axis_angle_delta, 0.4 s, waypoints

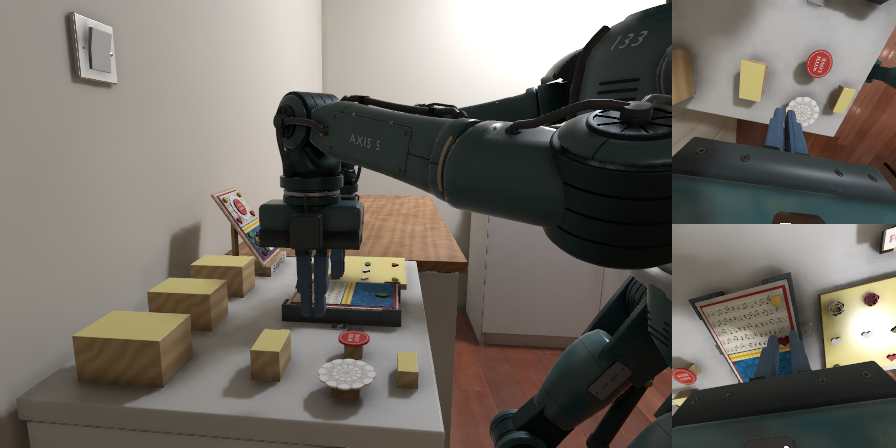R 513 -55 59, 0 -1 -100, -2 -100 1, 16. L 510 223 97, 0 0 -100, -100 1 0, 5. Base. Camera 426 710 291, 11 -97 -19, -99 -12 0

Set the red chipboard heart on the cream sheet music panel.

right position: -0.2 -0.2 -1.0; rotation: -0.38 -0.92 -0.11 0.3; gripper: 1.1
left position: 0.1 0.1 -0.1; rotation: -0.23 -0.87 -0.43 0.3; gripper: 0.7
base: 0.0 0.0 0.0
